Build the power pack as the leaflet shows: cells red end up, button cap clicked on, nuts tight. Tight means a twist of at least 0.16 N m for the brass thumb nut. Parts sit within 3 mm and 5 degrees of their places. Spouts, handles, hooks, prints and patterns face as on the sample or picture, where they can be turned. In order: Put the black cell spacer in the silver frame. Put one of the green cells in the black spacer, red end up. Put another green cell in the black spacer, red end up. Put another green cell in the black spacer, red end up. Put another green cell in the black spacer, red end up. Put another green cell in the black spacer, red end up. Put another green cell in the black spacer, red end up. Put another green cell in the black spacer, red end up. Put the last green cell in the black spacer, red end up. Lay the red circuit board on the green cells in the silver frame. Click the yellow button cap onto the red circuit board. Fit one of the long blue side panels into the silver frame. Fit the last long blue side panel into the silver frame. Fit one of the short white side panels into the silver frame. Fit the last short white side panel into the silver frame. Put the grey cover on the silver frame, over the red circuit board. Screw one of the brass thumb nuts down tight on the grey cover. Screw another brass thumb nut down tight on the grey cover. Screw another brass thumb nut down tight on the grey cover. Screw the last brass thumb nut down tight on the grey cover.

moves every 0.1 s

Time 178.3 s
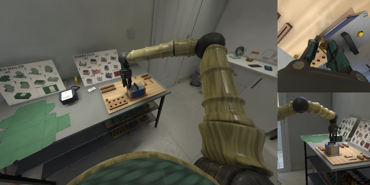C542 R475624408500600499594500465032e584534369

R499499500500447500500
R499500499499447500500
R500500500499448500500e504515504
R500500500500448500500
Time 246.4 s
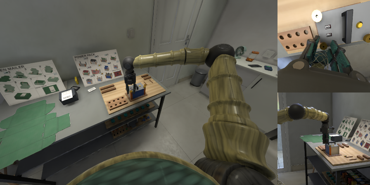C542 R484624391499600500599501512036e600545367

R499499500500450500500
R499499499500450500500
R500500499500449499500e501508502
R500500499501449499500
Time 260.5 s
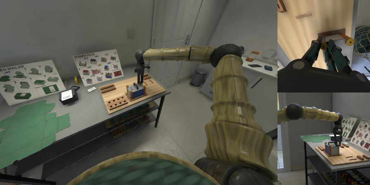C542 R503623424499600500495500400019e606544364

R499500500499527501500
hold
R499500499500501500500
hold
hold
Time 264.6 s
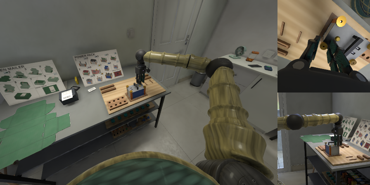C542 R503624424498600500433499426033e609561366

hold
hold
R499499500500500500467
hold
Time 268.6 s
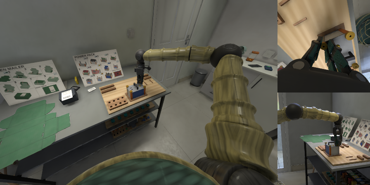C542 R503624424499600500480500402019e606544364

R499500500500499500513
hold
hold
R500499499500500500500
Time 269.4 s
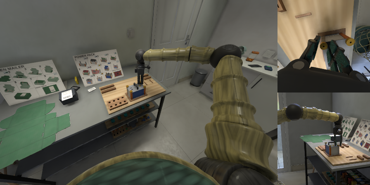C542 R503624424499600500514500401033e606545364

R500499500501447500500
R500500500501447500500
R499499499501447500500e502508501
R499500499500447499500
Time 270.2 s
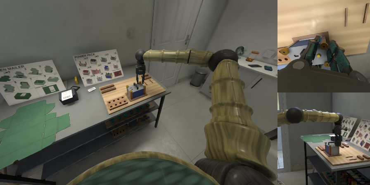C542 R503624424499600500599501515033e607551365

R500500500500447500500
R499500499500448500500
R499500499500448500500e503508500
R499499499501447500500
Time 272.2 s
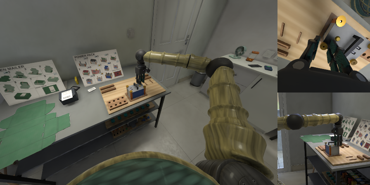C542 R503624424499600500432499427033e609561366

hold
hold
R500500500501500500467
hold
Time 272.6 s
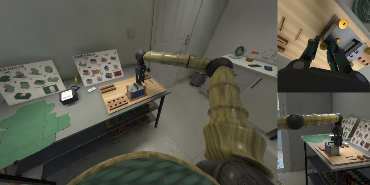C542 R503624424499600500437499422031e609561366

R499499500500500500500
hold
R499499500500508500500
R499499499500528500500e500500500
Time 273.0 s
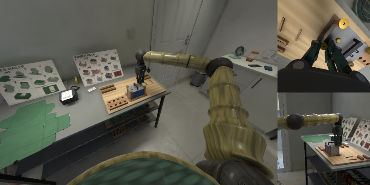C542 R503624424499600500434499425020e609561366

R499499499500545500500
R500499500499552500500
R500499500499553500500
R499499500500553500500e499497500
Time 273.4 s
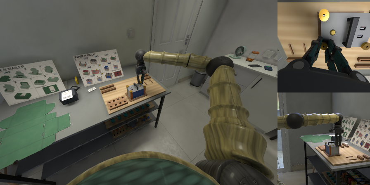C542 R503624424499600500401499488019e609559366

R499499499500552500500
R499499499500552500500
R499499499500552500500e500499500
R499499499500553501500
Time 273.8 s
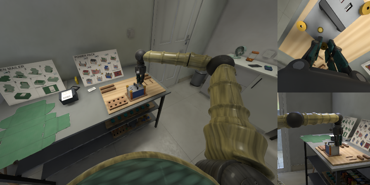C542 R503624424499600500421499561019e608558366

R500499500499553501500
R500499500499553501500
R499499499500552500500
R499499499500552500500
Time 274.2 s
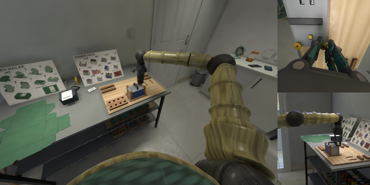C542 R503624424499600500487500599019e608556366

R499499499499553500500e499498500
R499499500499553500500
R499499500499552500500
R499499499500552500500
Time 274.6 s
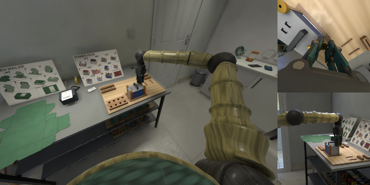C542 R503624424499600500560500580019e608554366

R500499499500553501500
R500499499500553501500e499497500
R500499499499552500500
R499499500499552500500
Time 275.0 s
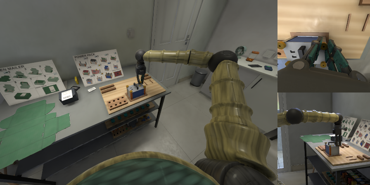C543 R503624424499600500599501514019e607551365

R499499499500552500500
R499499499500553500500e500496499
R500499499500554500500
R500499499499553501500
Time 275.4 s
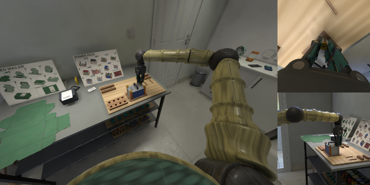C543 R503624424499600500580501440020e607549365

R499499499499553500500
R499499499499550500500e498496500
R499499499500533500500
R499499499500514500500
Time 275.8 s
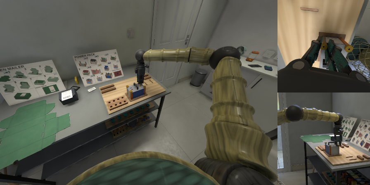C543 R503624424499600500529500404020e606547364

hold
hold
R500499500500501500516
hold
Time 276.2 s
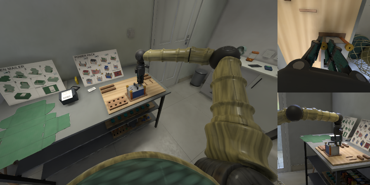C542 R503624424499600500527500404020e606547365

hold
hold
hold
R499500499
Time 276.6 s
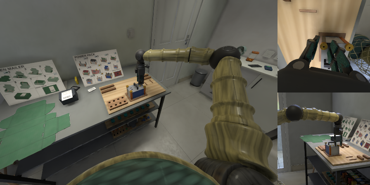C542 R503624424499600500526500403036e606547365

hold
hold
hold
R500493500
R501485500
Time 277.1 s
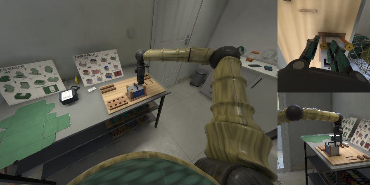C543 R503623424499600500526500403036e606546364

R506477501
R514472502
R523466505
R529463506
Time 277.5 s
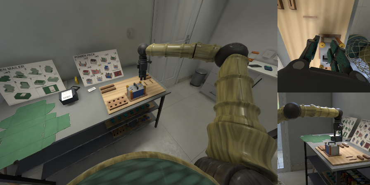C542 R509612425499600500526500403036e611542361

R530466506
R525474505
R517486504
R509495502
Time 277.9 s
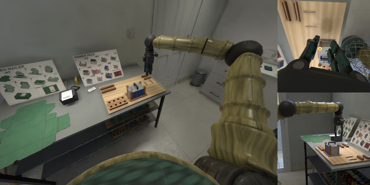C542 R520600428499600500526500403036e617539357

R504499501
hold
hold
hold
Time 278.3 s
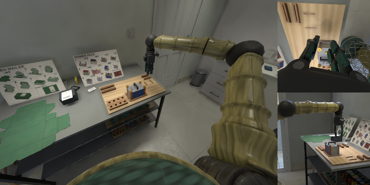C542 R521600428499600500526500403036e618539356

hold
hold
hold
hold
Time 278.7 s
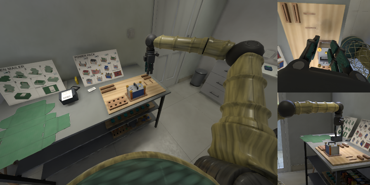C542 R521600428499600500526500403036e618539356

hold
hold
hold
hold
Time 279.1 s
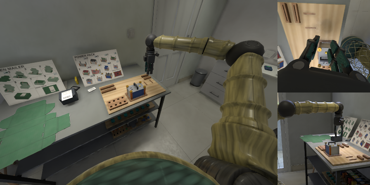C542 R521600428499600500526500403036e618539356

done
